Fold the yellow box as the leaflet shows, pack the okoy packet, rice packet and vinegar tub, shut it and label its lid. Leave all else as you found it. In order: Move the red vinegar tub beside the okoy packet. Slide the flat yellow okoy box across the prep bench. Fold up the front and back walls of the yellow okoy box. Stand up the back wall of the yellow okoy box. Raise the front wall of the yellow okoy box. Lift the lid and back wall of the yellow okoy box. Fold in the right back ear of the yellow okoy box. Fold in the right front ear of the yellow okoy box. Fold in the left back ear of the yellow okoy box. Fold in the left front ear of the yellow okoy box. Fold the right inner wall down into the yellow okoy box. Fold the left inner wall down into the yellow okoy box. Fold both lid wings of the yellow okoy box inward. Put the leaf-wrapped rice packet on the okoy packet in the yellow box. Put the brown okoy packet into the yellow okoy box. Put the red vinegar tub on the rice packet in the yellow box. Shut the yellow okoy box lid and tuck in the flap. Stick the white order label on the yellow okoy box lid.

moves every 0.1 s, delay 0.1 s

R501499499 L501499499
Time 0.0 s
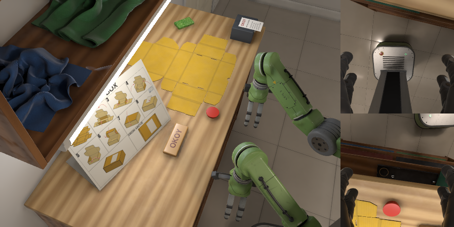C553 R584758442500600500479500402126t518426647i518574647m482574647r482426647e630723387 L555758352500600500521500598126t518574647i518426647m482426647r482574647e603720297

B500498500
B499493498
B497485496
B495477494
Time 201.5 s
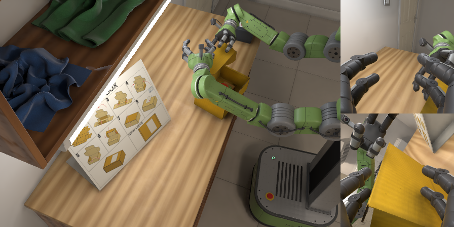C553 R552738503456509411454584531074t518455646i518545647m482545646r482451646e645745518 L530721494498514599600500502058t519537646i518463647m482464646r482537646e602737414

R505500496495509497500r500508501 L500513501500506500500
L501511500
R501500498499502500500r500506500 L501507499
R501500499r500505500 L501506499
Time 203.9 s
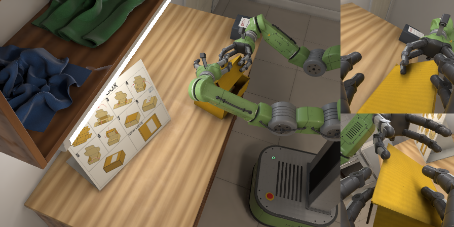C553 R568744491444517419424529558074t518455646i518545647m482546646r482455647e667756504 L548738486535540585588454486112t519564647i518436647m482436647r482565646e597728416

R503503498502499502500 L503525506482509481500
R503503498502499503500 L503527502487507487500
R503503498501500503500m500497500 L503521499493504494500
R503502498501500502500 L503510499497502499500
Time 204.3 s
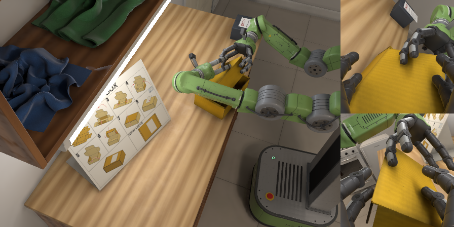C553 R568745490444517419423525559074t518455646i518545647m482545646r482454647e668756503 L549749488555546570572431488114t519565647i518435647m482435647r482567646e588718421

R504503497504500505500 L504503498500500503500r500497501
R505508496509500511500 L505501497504500507500
R506513496511500514500 L506502496507500509500r500496501
R505514497510500514500m500501500r500504500 L506502495508500510500
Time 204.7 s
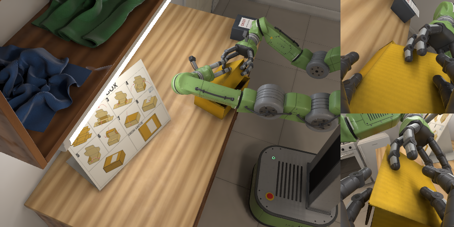C553 R570747489442517421421511560074t518455646i518545647m482544646r482454647e671758501 L550751487554547570575435486114t519565647i518435647m482435647r482566646e591722420

R503512498508500512500 L506503496507500509500r500497501
R503511498507500509500 L505503496506500509500
R502508499505500506500 L503502497505500506500
R501504499503500503500 L502501499503500503500
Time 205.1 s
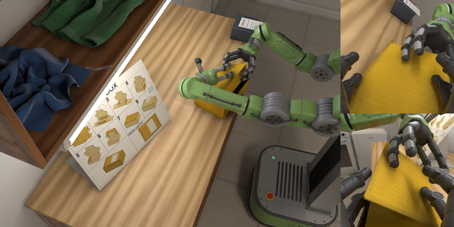C553 R571752488439517423421492560074t518455646i518545647m482545646r482454647e675759499 L552752486547547575583447481114t519565647i518435647m482435647r482564647e597729417

hold
hold
Rr500505500 Lr500499500
L501499499r500501500
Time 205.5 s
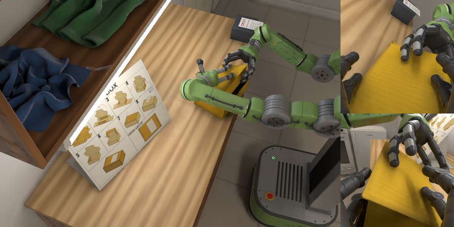C553 R571753488439517423421490560074t518455646i518545647m482545646r482454647e675760499 L552752486547546575583449480114t519565647i518435647m482435647r482564647e597729417

hold
L503500497502499503500
R502499499 L505502495505499506500
R503499498500499501500e500499500 L506503495506500508500e512518494
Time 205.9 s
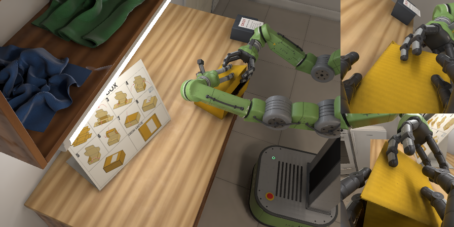C553 R571753488439518423421490560074t518455646i518545647m482545646r482455647e675760499 L553753485544546577585452479114t519565647i518435647m482435647r482564647e599731416

R503498498500498501500e498500501 L506503496506501509500
R504499497500497500500e497501502 L506504496506501508500r500502499
R505499498500497500500 L505505496506500508500
R509497501500497500500 L505505496507500509500
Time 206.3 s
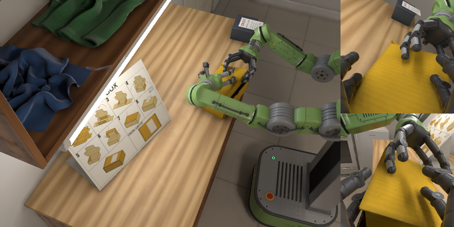C553 R573753487442517421419489557074t518455646i518545647m482545646r482455647e675760499 L554754484539544581590464475114t519565647i518435647m482435646r482563647e604738414

R514496505500496500500 L505506496507500510500r500503499
R518494509500495500500 L505506496507501510500r500503499
R519494511500495500500r500505499 L505506497507501510500r500504499
R517495509500496500500 L505507497508500511500
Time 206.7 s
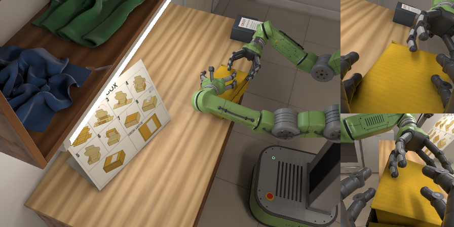C553 R579751490446517417416489553074t518455646i518545647m482545646r482458646e675759500 L556756483534540585594480472114t519565647i518435647m482435646r482565646e609743412

R515496508500497500500r500498500 L505507496509500512500
R519492518r500496501 L505508496510500513500
R525489530 L505508496510500513500
R526489539r500498500 L504506498506500509500
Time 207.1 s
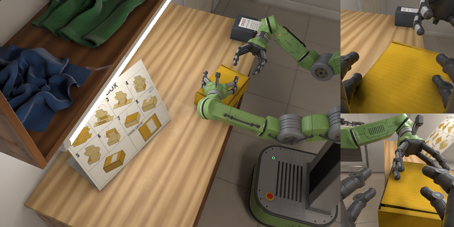C553 R587748498448517416415489551074t518455646i518545647m482545646r482456647e675758501 L557759481527534590596500471114t519565647i518435647m482435646r482566646e615749409

R521491541 L501501499r500501500
R512495527 L497492498499501499500
R504498510 L493482495497500496500
L490475486498500497500r500499500
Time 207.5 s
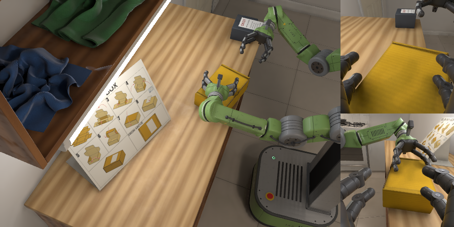C553 R593746509448517416415489551074t518455646i518545647m482545646r482455647e673756505 L556756481527534590596500471114t519565647i518435647m482435646r482567646e613748409

L489474473499500498500
R501499499 L488476456
L487478447r500499500
L491487462
